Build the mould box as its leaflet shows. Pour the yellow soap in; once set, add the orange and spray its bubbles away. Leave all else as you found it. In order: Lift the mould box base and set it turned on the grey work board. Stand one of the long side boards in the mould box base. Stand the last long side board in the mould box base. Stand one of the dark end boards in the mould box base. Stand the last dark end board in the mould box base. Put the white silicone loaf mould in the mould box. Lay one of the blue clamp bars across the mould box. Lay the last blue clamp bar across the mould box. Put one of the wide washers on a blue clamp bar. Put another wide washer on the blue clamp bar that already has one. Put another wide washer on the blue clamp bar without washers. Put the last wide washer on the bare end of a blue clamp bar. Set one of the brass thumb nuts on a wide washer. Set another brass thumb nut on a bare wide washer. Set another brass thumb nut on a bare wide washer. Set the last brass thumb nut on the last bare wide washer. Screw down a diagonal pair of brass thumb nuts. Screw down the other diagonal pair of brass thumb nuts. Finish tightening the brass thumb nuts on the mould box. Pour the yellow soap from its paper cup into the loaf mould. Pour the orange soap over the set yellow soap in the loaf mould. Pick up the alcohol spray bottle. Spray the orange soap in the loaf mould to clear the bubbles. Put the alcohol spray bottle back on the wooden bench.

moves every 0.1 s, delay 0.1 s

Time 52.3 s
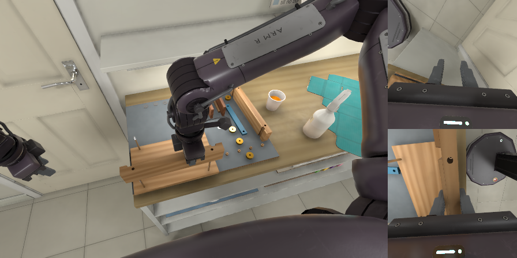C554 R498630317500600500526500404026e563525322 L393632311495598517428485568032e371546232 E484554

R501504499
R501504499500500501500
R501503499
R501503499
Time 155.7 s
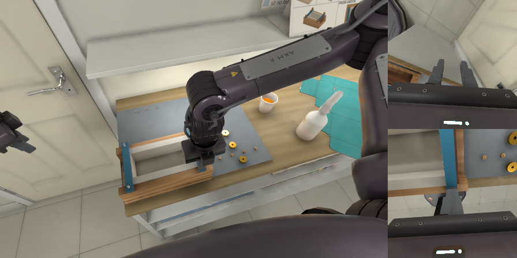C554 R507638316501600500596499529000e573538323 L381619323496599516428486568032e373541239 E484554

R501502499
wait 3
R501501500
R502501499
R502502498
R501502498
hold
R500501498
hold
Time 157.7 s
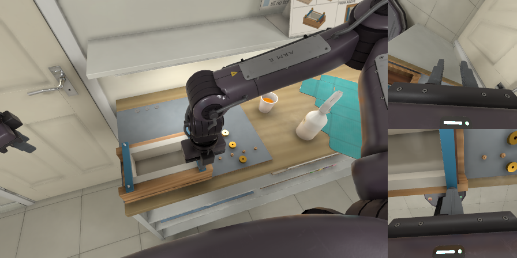C554 R507638316501600500596500529000e574538324 L381619323496599516428486568032e373541240 E484554

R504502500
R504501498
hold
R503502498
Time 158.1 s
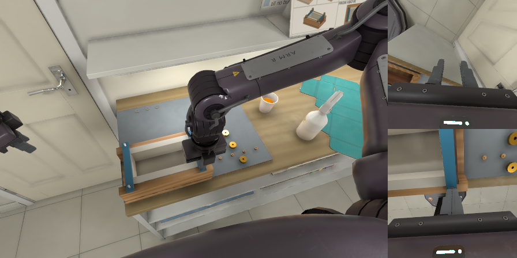C554 R508638316500600500596500529000e575538323 L382619323496599516428486568032e374541240 E484554

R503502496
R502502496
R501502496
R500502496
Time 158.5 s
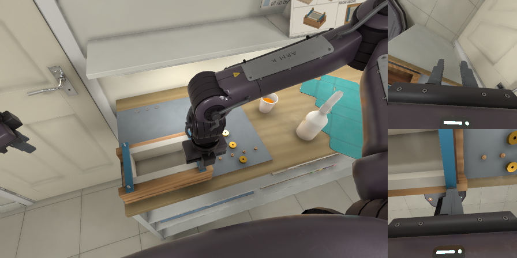C554 R507638316500600501596500529000e574538323 L381619323496599516428486568032e373541239 E484554

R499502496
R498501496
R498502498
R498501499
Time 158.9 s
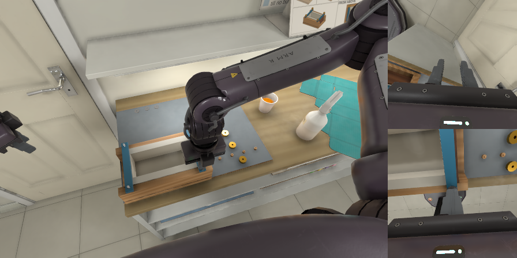C554 R507638315501600501596499529000e573538323 L381619323496599516428486568032e373541239 E484554

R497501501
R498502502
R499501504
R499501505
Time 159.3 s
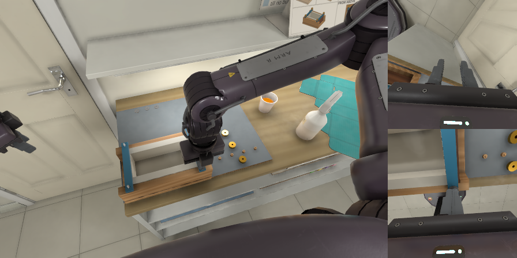C554 R506638316501600500596499529000e572539324 L381619323496599516428486568032e373541240 E484554

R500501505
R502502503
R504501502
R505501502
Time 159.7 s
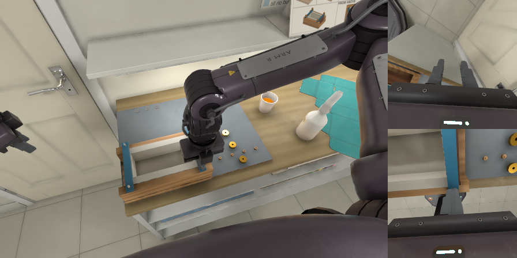C554 R506638317501600499596500529000e573539324 L381619323496599516428486568032e373541240 E484554

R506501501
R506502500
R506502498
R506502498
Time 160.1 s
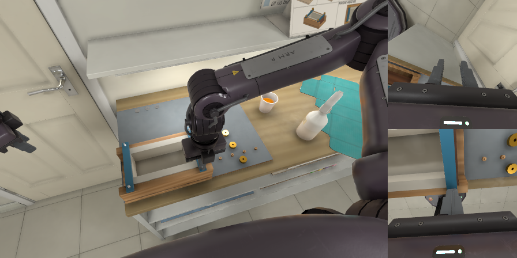C554 R507638317500600500596500529000e575539323 L382619323496599516428486568032e374541240 E484554

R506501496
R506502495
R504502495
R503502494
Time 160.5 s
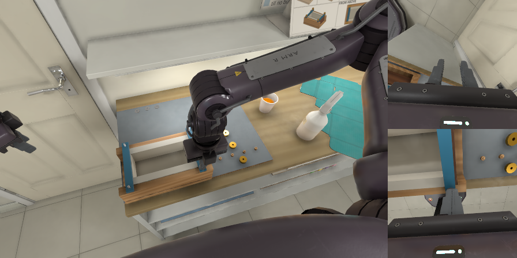C554 R508638316500600500596500529000e576539323 L382619323496599516428486568032e373541239 E484554

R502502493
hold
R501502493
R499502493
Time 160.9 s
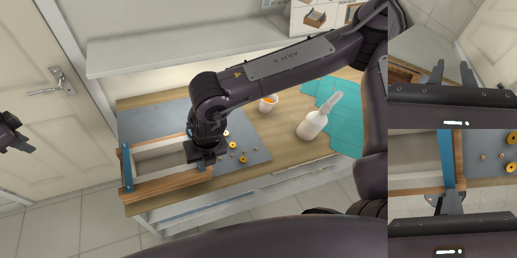C554 R508638315500600501596500528000e575539323 L381619322496599516428486568032e373541239 E484554

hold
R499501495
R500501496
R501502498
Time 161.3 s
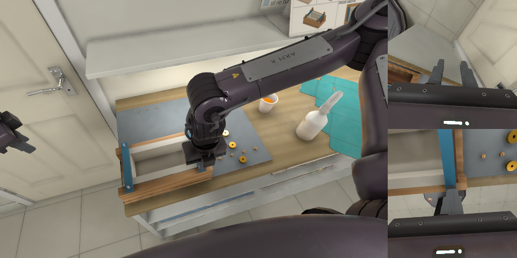C554 R507638315501600501596499528000e574539323 L381619322496599516428486568032e373541239 E484554

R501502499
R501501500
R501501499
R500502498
